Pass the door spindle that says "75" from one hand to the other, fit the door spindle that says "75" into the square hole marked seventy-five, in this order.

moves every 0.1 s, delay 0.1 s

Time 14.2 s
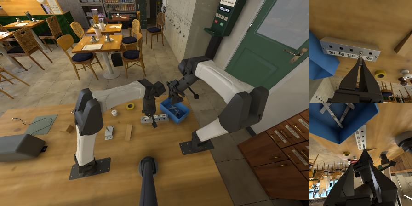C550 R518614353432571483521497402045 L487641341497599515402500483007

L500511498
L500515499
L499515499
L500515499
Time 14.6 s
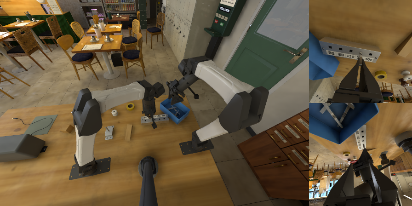C550 R518614353432571483521497402045 L487642341498599516402501483007

hold
hold
L500509500499500501540
L500504500499500501540
L500503499499500501539
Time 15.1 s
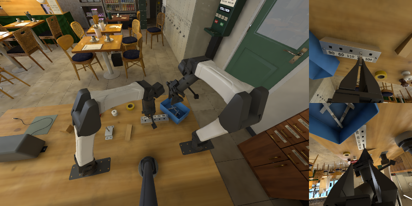C550 R518614353432571483521497402045 L486642341499599516402502482016

L500502500
L502496501
L502488500
L499477499
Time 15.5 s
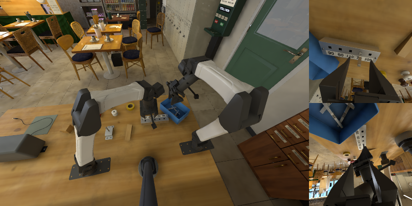C550 R518614353432571483521497402045 L486642341498599516402501483055

L495470496
L488468490500500500500
L484468485
L486471485502500498500
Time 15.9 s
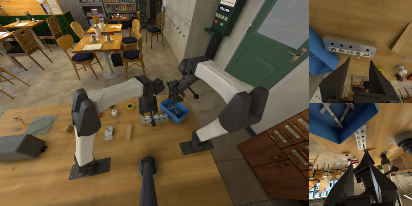C550 R518614353432571483521497402045 L484634340497599514402499482055

L489478488502500498500
L492488492
hold
hold
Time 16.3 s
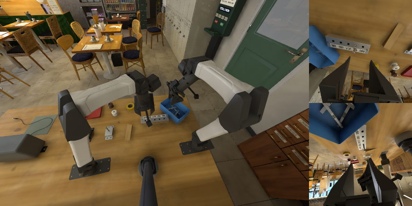C550 R518614353432571483521497402045 L481626336499599517402502483055

hold
hold
hold
hold
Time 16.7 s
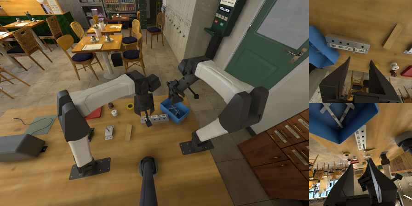C550 R518614353432571483521497402045 L481626336499599517402502483055

hold
hold
hold
hold
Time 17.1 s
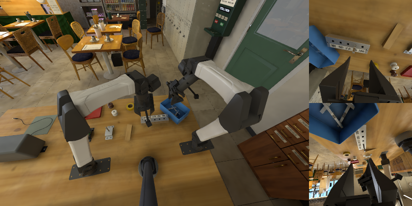C550 R518614353432571483521497402045 L481626336499599517402502483055

done
